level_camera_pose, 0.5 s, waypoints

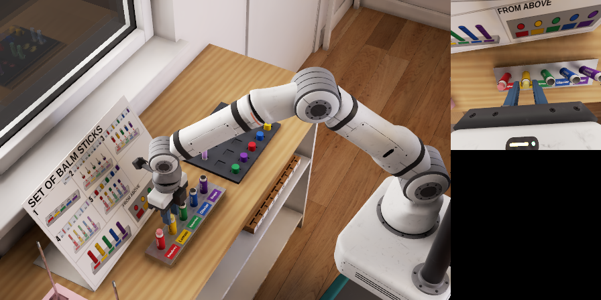R -141 1257 983, 0 100 0, 49 0 87, 27. Camera 2148, 0 72 70, 100 0 0
R465814496500600500549500587027

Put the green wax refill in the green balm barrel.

R470800510500600500549500587030
